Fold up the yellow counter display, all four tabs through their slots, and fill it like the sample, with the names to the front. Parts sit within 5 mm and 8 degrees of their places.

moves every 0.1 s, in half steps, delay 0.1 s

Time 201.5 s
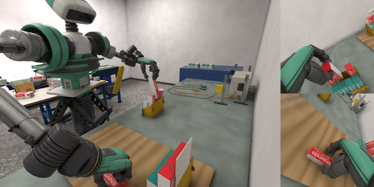C520 R478585317500600500565500576031t515524624i524570626m506570625r490540566l479539559e402492327 L515542432520592467423535554023t515473624i523435625m506435625r490457556l478458551e481527544

Rt500503500m500495500r500499500 L499504502
R500500500t500502501l500500501 L498500503502500501500
Rt500502500i500499500m500500499 L501502498505500506500
Rt501507498i500498499m500499499r500501498l500500499 L513504490510500513500
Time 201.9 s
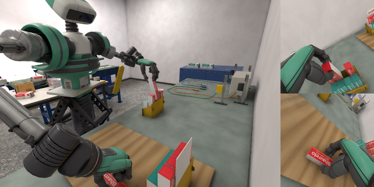C520 R478585317500600500565500576026t515526625i524566626m506566625r490540566l479539559e402492327 L514543433519593468423534554023t515473624i523435625m506435625r490457556l478458551e481527544

R500500500t501511497i499496499m500496499r500500497l501500497 L524508481514500521500
Ri499495498r500500497 L531508478519500524500t500489497e538482449
Ri499493498m500494498r500500497l501500497 L527506480518500523500
Rt501510498r500500497 L516500489510500513500
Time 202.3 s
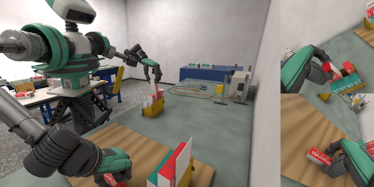C520 R478585317500600500565500576024t515528624i523566625m506566625r490540563l479539557e402492327 L519545429505598479419516557023t515473624i523435625m506435625r490457556l478458551e488524535

Rr500500497l500500498
Rr500500497l500500498 L499498502
hold
Rr500501497l500501498
